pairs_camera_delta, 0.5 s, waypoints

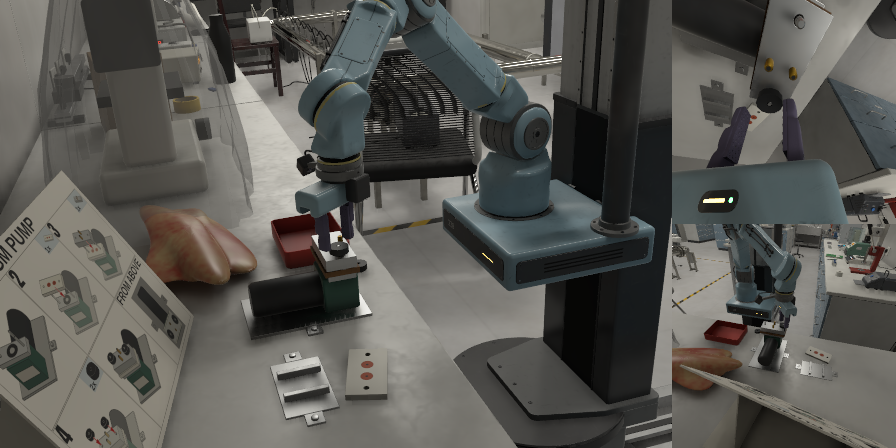R 13 11 1068, 8 91 40, 66 -35 66, 40. Camera 570, -8 -91 -40

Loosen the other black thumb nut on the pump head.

position x=+3 y=+6 z=-14 rotation rx=+4.9 ry=+55.9 rz=+24.3
